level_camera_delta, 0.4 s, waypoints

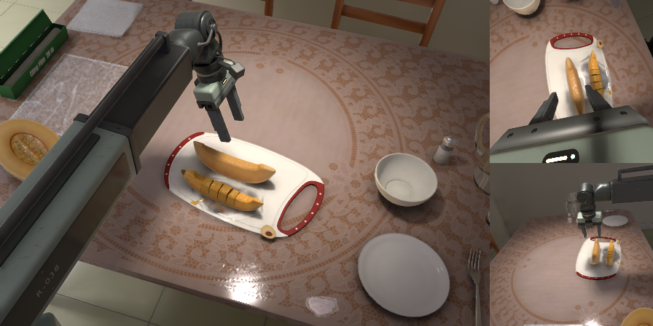R -7 815 772, 29 95 -12, -41 0 -91, 64. Camera 981, 2 78 63, 100 -3 0

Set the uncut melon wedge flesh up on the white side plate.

R499579500499500498500
